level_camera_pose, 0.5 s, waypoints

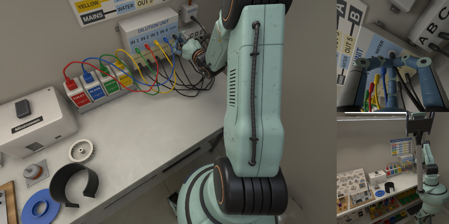R 46 476 711, -52 8 85, 4 100 -6, 1, tips 0 -6 134, 8 4 135, -9 4 135. Base. Head -32 58. Camera 695, 0 85 53, 100 0 0
R511619428448508585504600494001t500500500i500500500m500500500 B500500500 E500500

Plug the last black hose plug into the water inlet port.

R509619432448507585504600494000t500509493i486493489m514493489
